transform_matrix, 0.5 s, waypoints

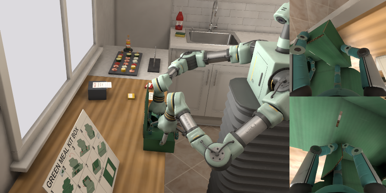R 534 -77 896, 3 1 -100, 21 98 2, 0, tips 0 -8 145, 3 5 145, -6 4 145. L 500 119 946, 18 -15 -97, 1 99 -16, 94, tips 0 18 147, 71 -41 147, -56 -33 147. Base. Camera 534 1205 1765, 4 -88 -48, -100 -8 5
right matrix: -0.976 0.214 0.033 0.534 0.215 0.977 0.012 -0.077 -0.030 0.019 -0.999 0.896; gripper: 0.000; thumb: 0.000 -0.008 0.145; index: 0.003 0.005 0.145; middle: -0.006 0.004 0.145
left matrix: -0.983 0.013 0.184 0.500 -0.016 0.988 -0.155 0.119 -0.184 -0.155 -0.971 0.946; gripper: 0.094; thumb: 0.000 0.018 0.147; index: 0.071 -0.041 0.147; middle: -0.056 -0.033 0.147
base: 0.000 0.000 0.000

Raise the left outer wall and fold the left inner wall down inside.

right matrix: -0.977 0.213 0.005 0.531 0.213 0.977 0.001 -0.080 -0.004 0.002 -1.000 0.877; gripper: 0.025; thumb: 0.000 0.013 0.131; index: -0.022 -0.013 0.122; middle: 0.020 -0.011 0.123
left matrix: -0.998 -0.066 0.017 0.500 -0.065 0.995 0.071 0.116 -0.021 0.070 -0.997 0.938; gripper: 0.081; thumb: 0.000 0.015 0.145; middle: -0.056 -0.029 0.148
